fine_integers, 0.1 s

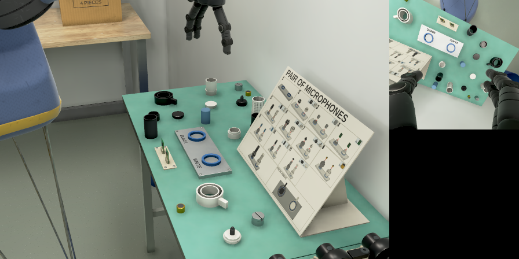R 694 -30 1120, 0 0 -100, 0 100 0, 143, tips 0 -84 177, 15 82 179, -15 82 179. Base. Camera -173 -1129 1576, 52 71 -48, 80 -60 0
69365,-2993,111964,-14,-31394,-29,14315,0,-8382,17721,1517,8183,17876,-1517,8183,17876,0,0,0

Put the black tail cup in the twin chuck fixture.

69356,-2976,112177,-13,-31407,-15,12763,0,-7482,17621,1517,7183,17776,-1517,7183,17776,0,0,0
